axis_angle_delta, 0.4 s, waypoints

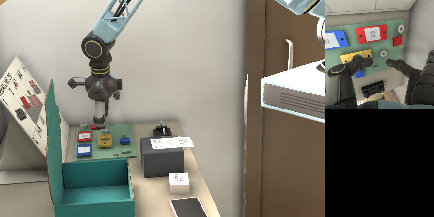R 671 406 65, 22 -15 -96, 68 -68 26, 31, tips 0 -28 158, 30 125 157, 0 26 160, -30 125 157. Camera -705 1350 642, 72 -62 -31, -66 -75 -3

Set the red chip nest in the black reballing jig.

position: 1.2 -0.2 0.0; rotation: 0.21 -0.25 -0.94 47.0; gripper: 3.1; thumb: 0.0 0.0 0.0; index: 0.0 0.1 -0.1; middle: 0.0 0.1 0.0; ring: 0.0 0.0 0.0
